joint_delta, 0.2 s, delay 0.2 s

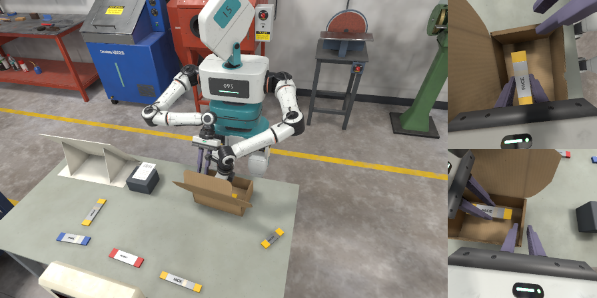R joints 73 23 -86 120 -136 100 97, 455 -55 910, 52 -5 -86, -9 -100 0, 26. L joints 89 21 -102 78 -82 69 -41, 521 56 861, -2 -17 -98, -100 9 0, 38. Torso joints 367. Base. Camera 1276 380 1869, -70 -27 -67, -30 95 -7

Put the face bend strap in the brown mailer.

R503500504502505503499500 L470488469476490455488511 T496 B500500500
